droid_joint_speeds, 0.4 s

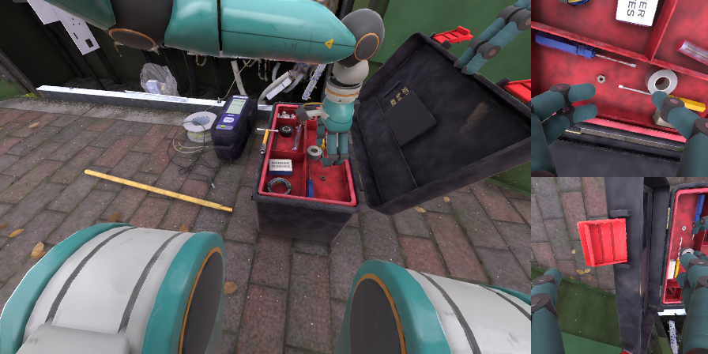R joints 73 82 -22 121 82 -98 -37, 517 -300 445, 0 0 -100, 0 100 0, 126, tips 0 -75 146, 12 74 147, -12 74 147. L joints 99 20 -69 72 -128 81 88, 540 -75 223, 2 -3 -100, 97 25 1, 59, tips 0 45 145, 12 -32 133, -12 -30 132. Torso joints 25. Camera 175 13 542, 63 11 -77, 17 -99 0

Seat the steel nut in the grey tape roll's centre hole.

[0.00, 0.00, 0.00, 0.00, 0.00, 0.00, 0.00, 0.00, 0.000, 0.000, 0.000, 0.000, 0.000, 0.000, 0.000, 0.000, 0.000, -0.07, -0.09, -0.03, 0.00, -0.09, 0.07, 0.32, 0.77, 0.000, -0.033, -0.031, 0.000, 0.034, -0.002, 0.000, 0.019, -0.002, 0.000]
